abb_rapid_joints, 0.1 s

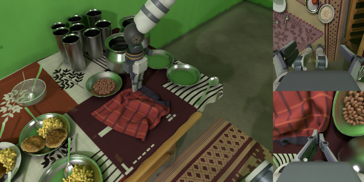R joints 113 96 52 80 -76 -41 -31, 212 -610 31, 0 0 -100, 12 -99 0, 2. L joints 126 -3 66 99 88 66 -79, 337 -65 131, 0 0 -100, 0 -100 0, 120. Torso joints 249. Camera 553 -131 612, -40 -56 -72, -80 60 -2
T_ROB_R: MoveAbsJ [112.6,96.5,51.7,79.6,-75.7,-41.5,-30.9], vmax, fine, tool0;
T_ROB_R: g_MoveTo 2.2;
T_ROB_L: MoveAbsJ [126.2,-2.6,66.1,98.9,88.2,66.0,-78.5], vmax, fine, tool0;
T_ROB_L: g_MoveTo 120.0;
Set_torso [249.0];

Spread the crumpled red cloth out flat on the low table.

T_ROB_R: MoveAbsJ [111.8,96.2,50.9,81.6,-77.1,-39.5,-28.2], vmax, fine, tool0;
T_ROB_R: g_MoveTo 24.4;
T_ROB_L: MoveAbsJ [126.2,-2.7,66.1,98.7,88.3,66.0,-78.6], vmax, fine, tool0;
